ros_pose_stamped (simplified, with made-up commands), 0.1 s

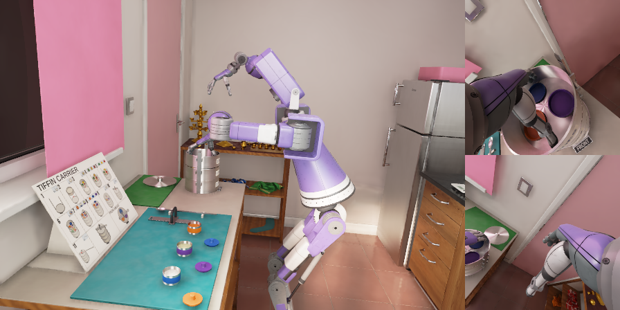R 464 -370 480, 0 0 -100, 100 0 0, 96, tips 15 -12 123, 21 106 124, 4 106 125, -13 107 122. L 492 -130 162, -6 4 -100, -99 15 6, 96, tips 13 19 117, 21 -130 107, 4 -130 109, -12 -131 104. Base. Camera 197 1581 623, 9 -97 -24, -99 -10 6
right_pose: {position: {x: 0.4641, y: -0.3701, z: 0.4796}, orientation: {x: 0.707, y: 0.707, z: 0.001, w: 0.001}}
right_gripper: {position: 0.0960}
right_thumb: {thumb_x: 0.0149, thumb_y: -0.0120, thumb_z: 0.1231}
right_index: {index_x: 0.0211, index_y: 0.1056, index_z: 0.1242}
right_middle: {middle_x: 0.0039, middle_y: 0.1063, middle_z: 0.1253}
right_ring: {ring_x: -0.0125, ring_y: 0.1067, ring_z: 0.1216}
left_pose: {position: {x: 0.4925, y: -0.1299, z: 0.1619}, orientation: {x: 0.650, y: -0.759, z: -0.033, w: 0.011}}
left_gripper: {position: 0.0960}
left_thumb: {thumb_x: 0.0133, thumb_y: 0.0189, thumb_z: 0.1171}
left_index: {index_x: 0.0214, index_y: -0.1295, index_z: 0.1070}
left_middle: {middle_x: 0.0037, middle_y: -0.1301, middle_z: 0.1091}
left_ring: {ring_x: -0.0124, ring_y: -0.1309, ring_z: 0.1042}
base: {forward: 0.0000, left: 0.0000, turn_left: 0.000}

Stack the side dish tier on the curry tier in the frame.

right_pose: {position: {x: 0.4637, y: -0.3700, z: 0.4800}, orientation: {x: 0.707, y: 0.707, z: 0.001, w: 0.001}}
left_pose: {position: {x: 0.4921, y: -0.1290, z: 0.1579}, orientation: {x: 0.650, y: -0.759, z: -0.033, w: 0.010}}
left_thumb: {thumb_x: 0.0245, thumb_y: 0.0570, thumb_z: 0.0800}
left_index: {index_x: 0.0214, index_y: -0.1300, index_z: 0.1070}
left_middle: {middle_x: 0.0037, middle_y: -0.1521, middle_z: 0.0891}
left_ring: {ring_x: -0.0191, ring_y: -0.1489, ring_z: 0.0871}
base: {forward: 0.0001, left: -0.0001, turn_left: 0.000}
